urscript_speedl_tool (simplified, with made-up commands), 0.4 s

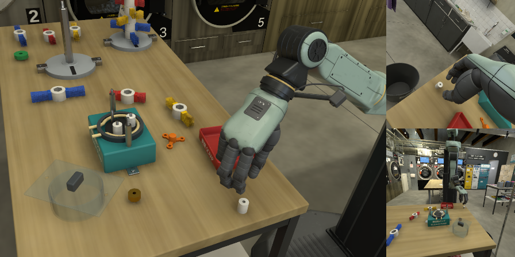R 137 495 525, -3 100 -2, -70 -4 -71, 33, tips 20 30 149, 31 82 150, 8 82 150, -13 48 80. Camera 567, 5 59 80, 100 -8 0

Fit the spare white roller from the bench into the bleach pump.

speedl(in_tool([0.030, 0.023, 0.000, 0.00, -0.01, 0.08]), a=5)
rq_move(182)
set_thumb([0.000, 0.000, 0.000])
set_index([0.000, 0.000, 0.000])
set_middle([0.000, 0.000, 0.000])
set_ring([0.000, 0.000, 0.000])
